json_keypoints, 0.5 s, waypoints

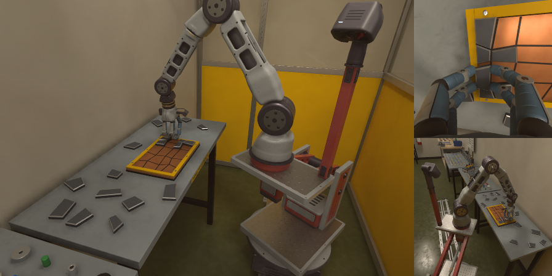R 480 -430 55, -15 -4 -99, 83 53 -15, 24, tips 18 -20 146, 18 20 146, -18 19 145, -18 -20 145. Base. Camera 1051 477 546, -59 -68 -43, -76 65 2
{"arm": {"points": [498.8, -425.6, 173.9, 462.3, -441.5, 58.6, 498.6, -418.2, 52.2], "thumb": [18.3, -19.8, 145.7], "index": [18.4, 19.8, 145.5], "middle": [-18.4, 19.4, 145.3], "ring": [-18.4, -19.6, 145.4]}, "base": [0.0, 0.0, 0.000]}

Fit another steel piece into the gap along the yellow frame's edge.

{"arm": {"points": [498.7, -426.1, 161.3, 468.8, -437.9, 44.8, 492.8, -422.5, 40.7], "thumb": [18.3, -10.7, 142.7], "index": [18.4, 7.5, 141.3], "middle": [-18.4, 7.1, 141.1], "ring": [-18.4, -7.2, 141.3]}}
